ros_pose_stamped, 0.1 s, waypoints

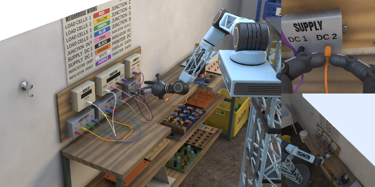R 557 -552 893, 87 -41 -27, -46 -87 -18, 4, tips 0 -16 159, 30 95 177, 0 12 161, -30 94 176. Base. Camera 537 1766 2041, 1 -89 -45, -100 -1 1
pose: {position: {x: 0.5568, y: -0.5516, z: 0.8927}, orientation: {x: 0.757, y: -0.243, z: 0.601, w: 0.075}}
gripper: {position: 0.0044}
thumb: {thumb_x: 0.0000, thumb_y: -0.0159, thumb_z: 0.1594}
index: {index_x: 0.0303, index_y: 0.0948, index_z: 0.1766}
middle: {middle_x: 0.0000, middle_y: 0.0118, middle_z: 0.1607}
ring: {ring_x: -0.0303, ring_y: 0.0945, ring_z: 0.1765}
base: {forward: 0.0000, left: 0.0000, turn_left: 0.000}

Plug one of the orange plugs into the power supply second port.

pose: {position: {x: 0.5674, y: -0.5590, z: 0.8928}, orientation: {x: 0.758, y: -0.244, z: 0.601, w: 0.077}}
gripper: {position: 0.0000}
thumb: {thumb_x: 0.0000, thumb_y: 0.0081, thumb_z: 0.1417}
index: {index_x: 0.0303, index_y: 0.0948, index_z: 0.1767}
middle: {middle_x: 0.0000, middle_y: -0.0224, middle_z: 0.1337}
ring: {ring_x: -0.0303, ring_y: 0.0944, ring_z: 0.1767}
